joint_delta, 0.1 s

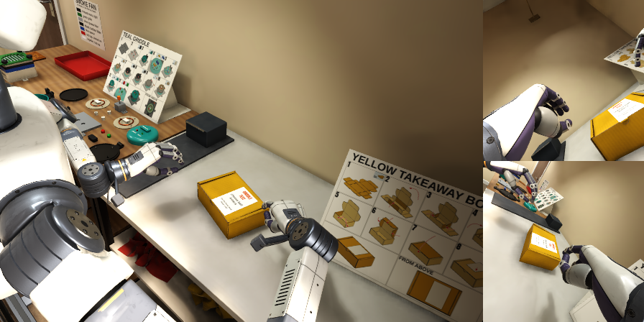R joints 35 55 -39 104 99 -49 -43, 534 -175 919, 16 34 -93, 39 84 38, 0, tips 33 78 94, 29 110 121, 5 40 64, -10 38 59, -22 38 55. L joints 33 54 -90 142 -62 -84 90, 424 138 958, 85 -4 -53, -53 8 -85, 14, tips 15 -32 124, 21 -62 125, 4 -61 125, -13 -62 122, -28 -64 110. Torso joints 682. Base. Camera 72 -609 1575, 50 64 -59, 81 -58 6

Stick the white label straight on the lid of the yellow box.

R481521537475566482436501i501500500m500500500r500500500l500500500 L500501500500501500501499t500500500i500500500m500500500r500500500 B500500500
